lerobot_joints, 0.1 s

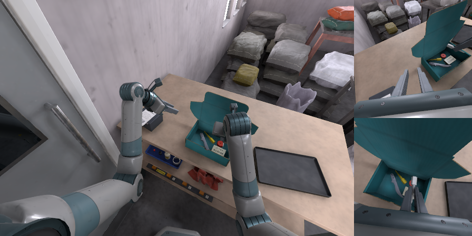R joints 18 0 -18 120 -7 -115 24, 577 -151 120, 41 -8 -91, -18 -98 0, 9. L joints 26 -3 3 110 28 -103 -35, 668 109 189, 47 -50 -73, -73 -68 0, 30. Torso joints 856. Base. Camera 133 12 739, 66 10 -75, 14 -99 0
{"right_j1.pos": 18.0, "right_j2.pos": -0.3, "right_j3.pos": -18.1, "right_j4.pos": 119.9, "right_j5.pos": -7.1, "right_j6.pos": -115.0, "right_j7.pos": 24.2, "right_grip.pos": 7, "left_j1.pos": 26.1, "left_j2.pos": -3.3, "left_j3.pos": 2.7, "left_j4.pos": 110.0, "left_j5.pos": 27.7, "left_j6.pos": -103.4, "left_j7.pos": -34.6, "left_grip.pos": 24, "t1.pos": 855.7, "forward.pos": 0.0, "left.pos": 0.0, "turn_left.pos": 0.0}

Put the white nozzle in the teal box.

{"right_j1.pos": 21.4, "right_j2.pos": -5.0, "right_j3.pos": -22.5, "right_j4.pos": 113.1, "right_j5.pos": -8.3, "right_j6.pos": -112.7, "right_j7.pos": 24.4, "right_grip.pos": 5, "left_j1.pos": 26.1, "left_j2.pos": -3.3, "left_j3.pos": 2.7, "left_j4.pos": 110.0, "left_j5.pos": 27.7, "left_j6.pos": -103.4, "left_j7.pos": -34.6, "left_grip.pos": 24, "t1.pos": 855.7, "forward.pos": -0.1, "left.pos": 0.0, "turn_left.pos": 0.0}
